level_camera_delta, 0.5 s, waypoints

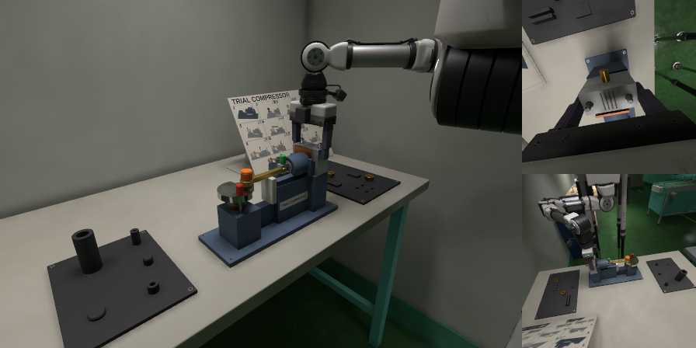R 123 224 704, 0 100 0, 65 0 -76, 84. Base. Camera 382, -1 38 93, 100 2 0

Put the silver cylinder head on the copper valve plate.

R500499500500500500517
